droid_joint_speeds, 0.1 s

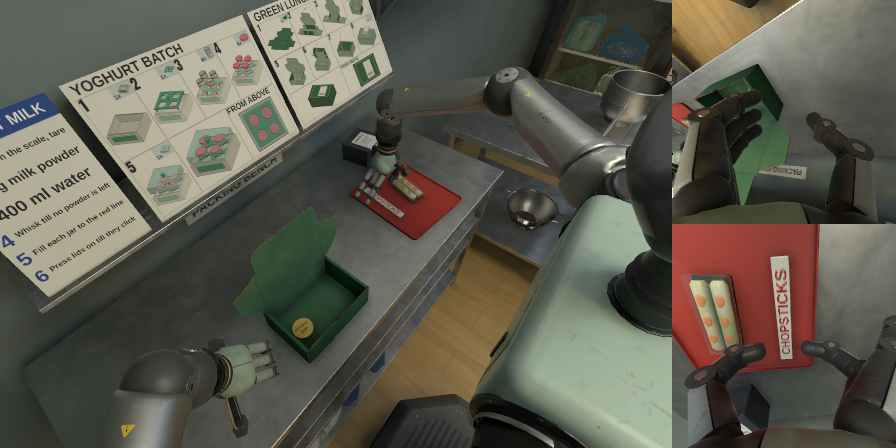R joints 96 43 -120 64 -68 15 32, 615 -429 83, 0 -1 -100, 16 99 -1, 36, tips 0 -29 129, 23 103 129, 0 25 130, -23 102 130. L joints 119 69 -124 124 -57 9 24, 472 253 197, 16 -34 -93, 54 82 -20, 52, tips 0 36 145, 23 -34 147, 0 -34 147, -23 -34 147. Torso joints 761. Base. Camera 174 314 886, 44 -49 -76, -77 -63 -4

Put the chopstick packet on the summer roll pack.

[-0.03, -0.04, -0.01, -0.09, 0.00, 0.06, -0.03, 0.72, 0.000, 0.000, 0.000, 0.000, 0.000, 0.000, 0.000, 0.000, 0.000, 0.000, 0.000, 0.000, 0.00, 0.00, 0.00, 0.00, 0.00, 0.00, 0.00, 0.59, 0.000, 0.000, 0.000, 0.000, 0.000, 0.000, 0.000, 0.000, 0.000, 0.000, 0.000, 0.000, 0.000, 0.000, 0.000, 0.00]
